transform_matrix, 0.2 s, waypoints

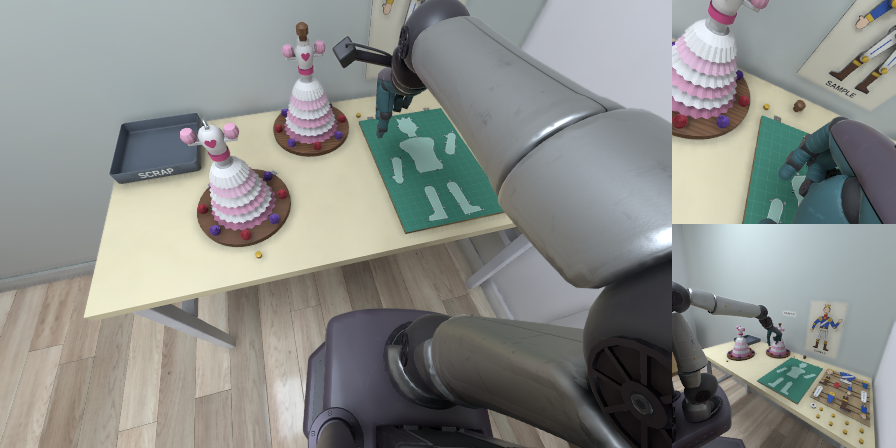R 471 83 179, 0 7 -100, 100 -1 0, 23, tips 15 21 124, 15 73 125, 6 44 74, -10 40 66, -22 39 60. Base. Camera 9 156 546, 52 2 -86, 3 -100 0
matrix: 0.006 1.000 -0.001 0.471 0.997 -0.006 0.074 0.083 0.074 -0.002 -0.997 0.179; gripper: 0.023; thumb: 0.015 0.021 0.124; index: 0.015 0.073 0.125; middle: 0.006 0.044 0.074; ring: -0.010 0.040 0.066; little: -0.022 0.039 0.060
base: 0.000 0.000 0.000

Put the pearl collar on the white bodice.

matrix: 0.058 0.998 0.002 0.473 0.996 -0.058 0.064 0.017 0.064 -0.002 -0.998 0.155; middle: 0.006 0.044 0.073; little: -0.021 0.039 0.060
